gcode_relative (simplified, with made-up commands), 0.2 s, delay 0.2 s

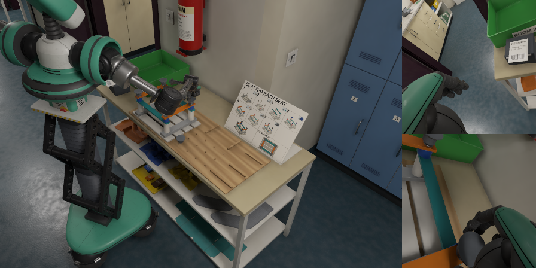R 437 -414 170, -1 -1 -100, 96 27 -1, 47, tips 15 16 124, 24 78 126, 6 77 125, -10 41 66, -22 39 59. L 329 378 331, 0 0 -100, -100 -1 0, 96, tips 15 12 123, 21 -106 124, 4 -106 125, -13 -107 122, -28 -104 102. Base. Camera -978 -984 1220, 72 26 -65, 35 -94 2

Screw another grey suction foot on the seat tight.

T1 G91 G1 X-0.1 Y0.5 Z0.0 A0.2 B-0.2 C20.3 S46.7
